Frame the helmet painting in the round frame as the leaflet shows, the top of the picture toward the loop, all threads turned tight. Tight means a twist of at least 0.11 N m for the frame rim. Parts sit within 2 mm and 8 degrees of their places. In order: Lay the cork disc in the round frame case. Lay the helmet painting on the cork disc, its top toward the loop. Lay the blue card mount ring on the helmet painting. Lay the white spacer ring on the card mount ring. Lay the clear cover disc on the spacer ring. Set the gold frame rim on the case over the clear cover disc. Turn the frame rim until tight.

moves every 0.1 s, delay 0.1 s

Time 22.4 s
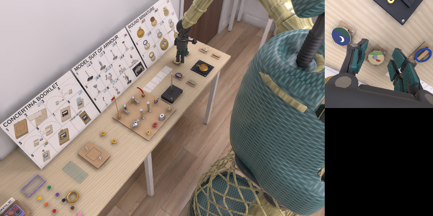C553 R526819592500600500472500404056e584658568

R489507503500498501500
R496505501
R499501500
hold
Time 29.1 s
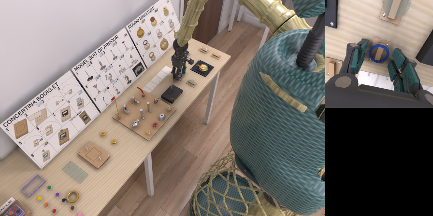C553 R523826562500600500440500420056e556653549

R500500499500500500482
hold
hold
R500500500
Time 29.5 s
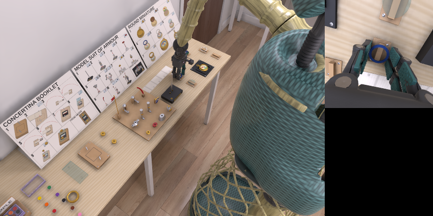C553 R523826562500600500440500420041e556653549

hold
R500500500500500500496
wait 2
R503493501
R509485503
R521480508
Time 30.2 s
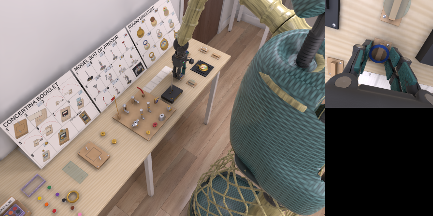C553 R525823562500600500440500420041e557650549

R533480513
R541486517
R545492519
R544497519
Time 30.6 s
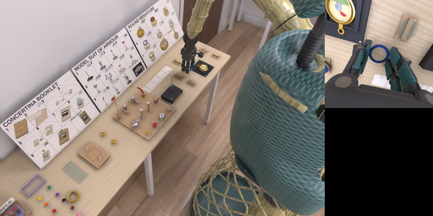C553 R542817569500600500440500420041e569642555

R541500517500500500500e533498519
R536503514e528502516
R531505513e520504512
R524508510e513506509
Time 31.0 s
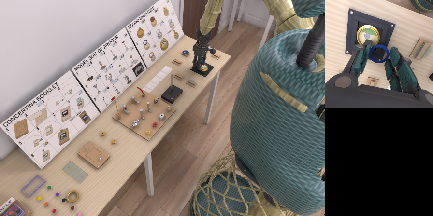C553 R558818576500600500440500420041e582642562

R518509507e509508507
R511509504e503508504
R506508502e500508503
R502505501e498505501
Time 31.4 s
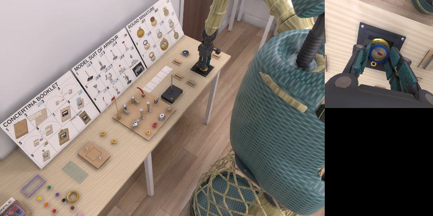C553 R564822578500600500440500420041e584646565

R500502500e498503500
Re500501500
hold
hold
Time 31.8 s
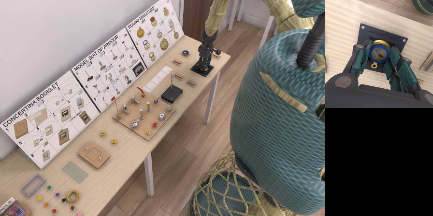C553 R564823578500600500440500420041e584646565

hold
R499500500500500500510
R499500500500500500505
hold
hold
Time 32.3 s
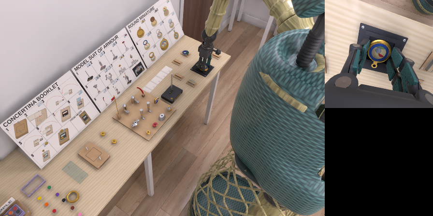C553 R564823578500600500440500420046e584647565

hold
hold
R501494505500500500509
R502488514
R503487529
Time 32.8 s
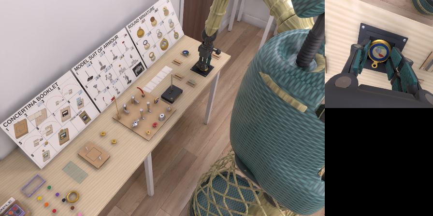C553 R564821580500600500440500420055e588645566

R504490541
R505494550
R505498552
R505501549
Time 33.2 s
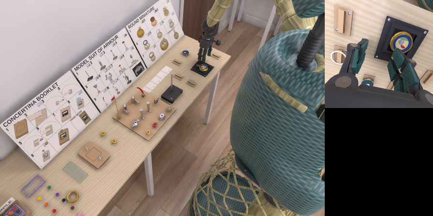C553 R566818599500600500440500420055e608650574

R504502544
R502503536
R502506529
R502508519
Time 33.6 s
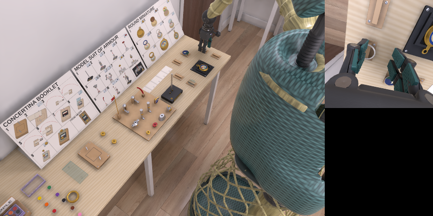C553 R568819617500600499440499420055e616659577

R501507510
R500504504
hold
hold
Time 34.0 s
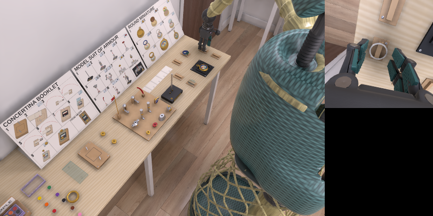C553 R569822621500600500440500420055e617662578

hold
hold
hold
R499499499
hold
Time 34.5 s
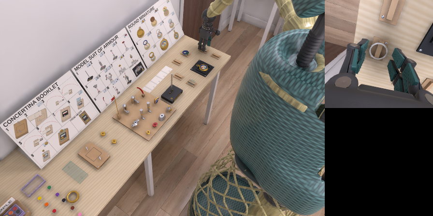C553 R569822621500600500440500420055e617662578

hold
hold
R500504500
R500509500
R500510500
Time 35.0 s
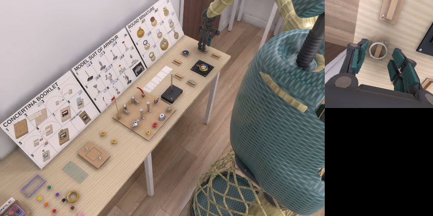C553 R569823621500600500440500420055e616664578

R500508500
R500505500
hold
hold
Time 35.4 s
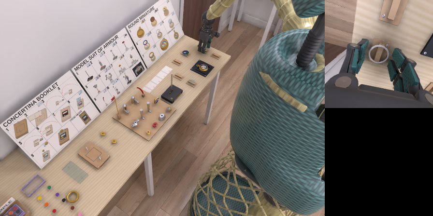C553 R569826621500600500440500420055e615666578

R500499499500500500483
R500500499
hold
hold
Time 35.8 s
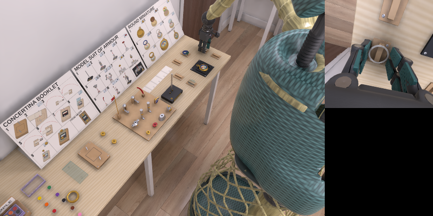C553 R569826621500600500440500420041e615666578

hold
R500500499500500500496
hold
hold
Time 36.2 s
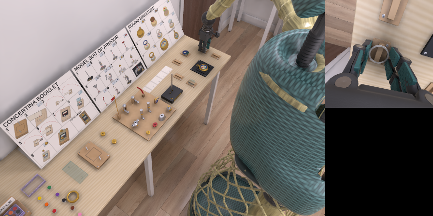C553 R569826621500600500440500420041e615666578

R499492497
R499485491
R497480477
R497480463
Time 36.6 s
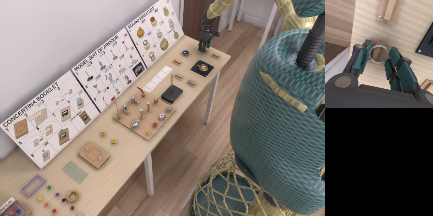C553 R568821617500600500440500420041e615659577

R495484454
R495491451
R496497452
R496500455
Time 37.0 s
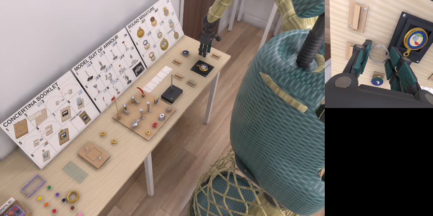C553 R566817596500600500440500420041e603646571

R496503460e469491487
R497505466e471495488
R498508473e474500490
R498509480e479504493
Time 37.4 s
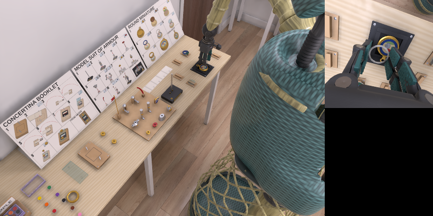C553 R565819581500600500440500420041e589644566

R498510487
R499509493
R500506497
hold
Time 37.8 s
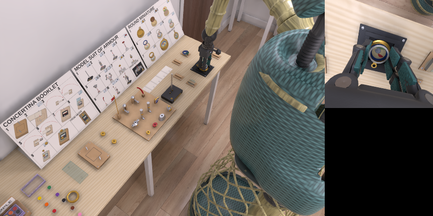C553 R564823578500600500440500420041e584646564

hold
hold
R500500500500500500510
R500500500500500500506
hold
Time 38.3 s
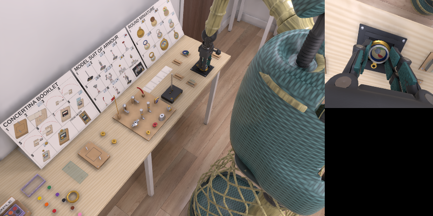C553 R564823578500600500440500420044e584646565

hold
hold
hold
R497494496500500500509
R493489490
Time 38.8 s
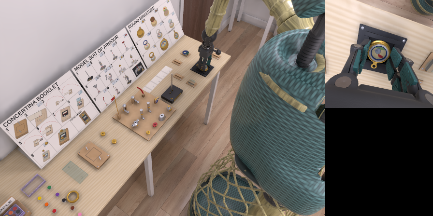C553 R564823578500600500440500420047e584646564

R487487479
R481490468
R475493463
R474497461
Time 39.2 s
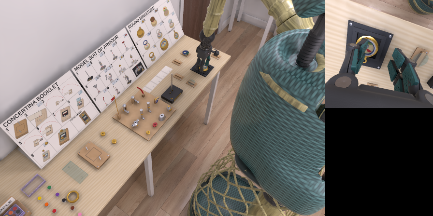C553 R557818567500600500440500420056e571640555

R476500464
R479503468
R483505473
R487507479
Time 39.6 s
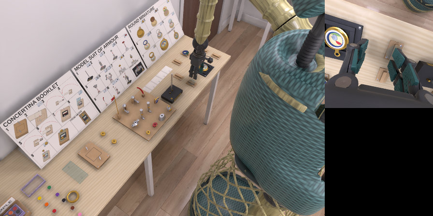C553 R547818553500600500440500420056e555640543

R491508486
R495508492
hold
hold
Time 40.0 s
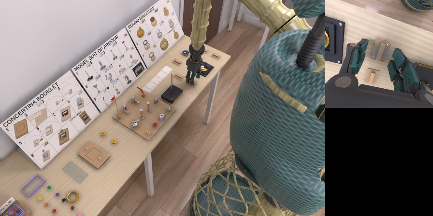C553 R544822547500600500440500420056e550643540

hold
hold
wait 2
R500500500
hold
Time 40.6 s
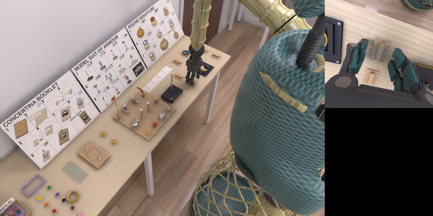C553 R544822548500600500440500420056e550643540

R500500500
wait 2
R498504499
R496509499
R496510499
R498509500
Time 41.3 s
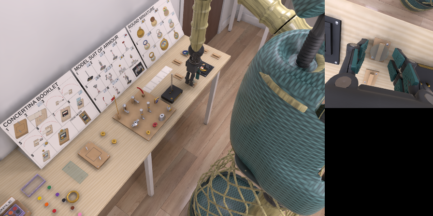C553 R543824547500600500440500420056e549646540

R500505500
R500502500
R500501499
hold
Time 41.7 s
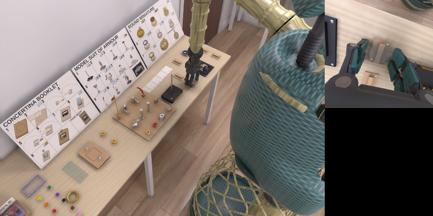C553 R542826548500600500440500420056e548648540

hold
R500500500500500500482
hold
hold
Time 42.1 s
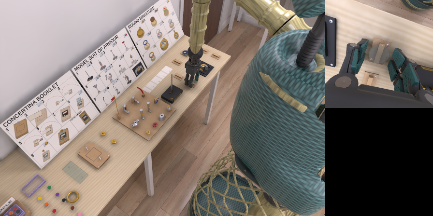C553 R542826547500600500440500420044e548648540

hold
hold
hold
R502491503
R506482508
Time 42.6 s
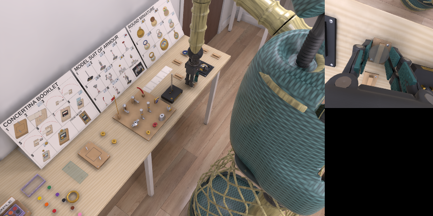C553 R543825548500600500440500420041e549647541

R515478521
R523480533
R527487540500500500500
R528494541
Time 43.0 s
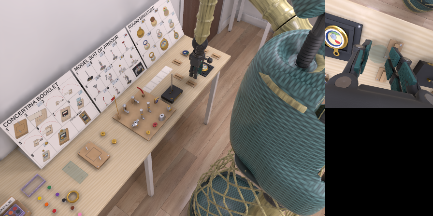C553 R552817561500600500440500420041e565639551

R525500537
R522503532e538508525
R518507525
R513509519
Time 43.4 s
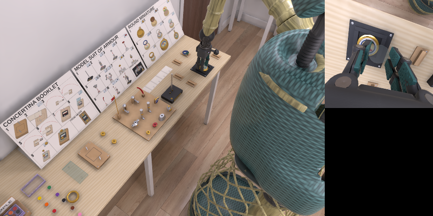C553 R562819575500600500441500420041e582642562

R507510512
R503509505
R501506501
R500502500
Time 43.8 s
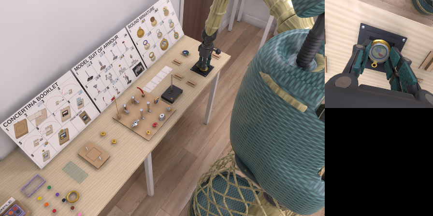C553 R564823578500600500440500420041e584646565

hold
hold
R499500499
hold
hold
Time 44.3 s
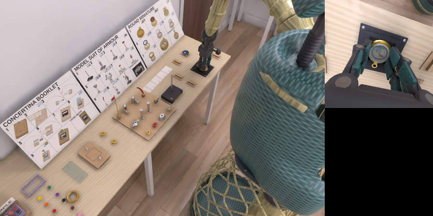C553 R564823578500600500440500420041e584646564

hold
R500500500500500500510
R500500500500500500505
hold
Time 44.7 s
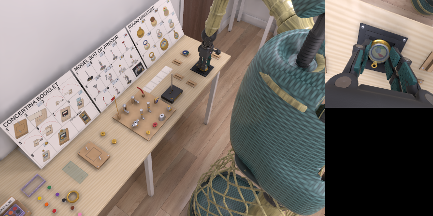C553 R564823578500600500440500420051e584646564

hold
hold
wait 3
R500491499500499500519
R500479499500498500500
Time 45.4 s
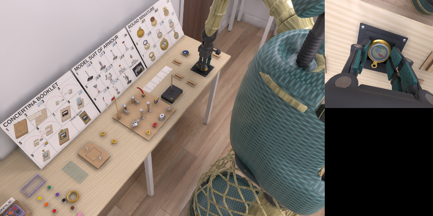C553 R564823578500600500441500420047e584645564

R499464497500495500500
R497452494500491500500
R493444491500489500500
R489441487500488499500e526452485
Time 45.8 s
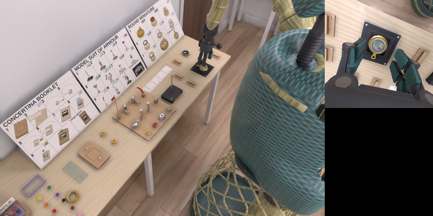C553 R563805577499600500449500414066e592628560

R485442481500487499500e523455483
R480445476500487499500e519459481
R475451471500487499500e511464479
R471457466499488500500e504470479
